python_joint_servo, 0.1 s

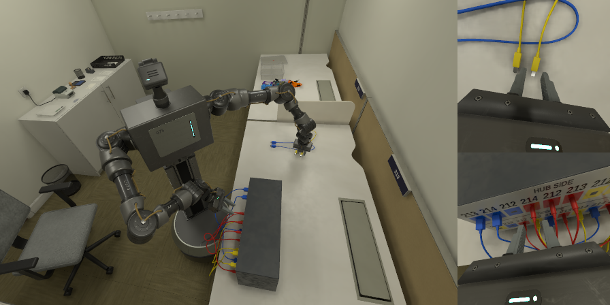R joints 73 7 -110 117 -36 -61 -58, 415 92 170, 48 54 -69, 74 -67 0, 34. L joints 58 81 -108 73 -47 -5 27, 252 748 39, -13 22 -97, 86 51 0, 31. Torso joints 808. Base. Camera 925 -137 1127, -63 31 -71, 52 85 -9
right.servo_j([1.271, 0.117, -1.913, 2.046, -0.627, -1.065, -1.014])
right.gripper.move(0.034)
left.servo_j([1.013, 1.410, -1.890, 1.276, -0.823, -0.084, 0.473])
left.gripper.move(0.031)
torso.move(0.808)
base.move(0.000, 0.000, 0.000)

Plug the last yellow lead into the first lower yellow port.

right.servo_j([1.293, 0.130, -1.888, 2.163, -0.815, -1.120, -0.822])
left.servo_j([0.951, 1.364, -1.906, 1.202, -0.746, -0.043, 0.470])
base.move(0.000, 0.000, 0.001)
